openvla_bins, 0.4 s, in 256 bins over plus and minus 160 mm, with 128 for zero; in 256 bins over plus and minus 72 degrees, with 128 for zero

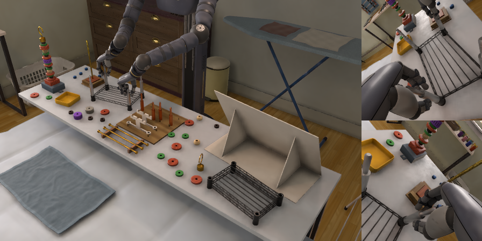R -416 -258 1933, -1 82 57, -94 -20 28, 16, tips 15 31 124, 24 63 125, 6 63 125, -10 43 56, -22 42 51. L -261 -137 1758, 0 82 57, 93 21 -31, 17, tips 16 -31 124, 24 -62 125, 6 -62 125, -9 -41 58, -22 -40 53. Base. Camera 982, 0 -82 -57

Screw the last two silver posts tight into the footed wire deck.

128 128 128 128 90 101 58 128 127 128 128 128 128 128 129 128 128 128 132 128 128 131 128 128 129 128 84 98 59 127 129 128 128 128 128 128 128 128 128 128 131 128 128 131 128 128 128
